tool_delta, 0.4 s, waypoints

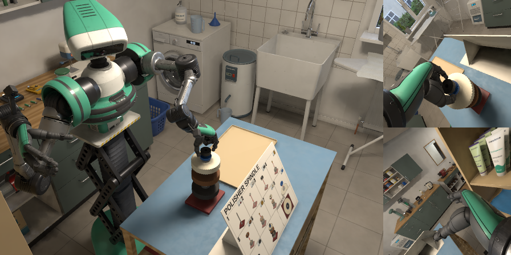R -360 558 682, 95 32 -3, -4 3 -100, 96, tips 15 -12 123, 21 106 124, 4 106 125, -13 107 122, -28 104 102. L 42 804 969, 0 100 0, -89 0 -46, 31, tips 15 -15 124, 15 -79 126, 6 -43 74, -10 -40 66, -22 -40 59. Base. Camera 1076, -1 58 81, 100 2 0

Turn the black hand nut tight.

R501498500500500500500 L498500500500499499501t500500500m500500500l501501501 B500500500
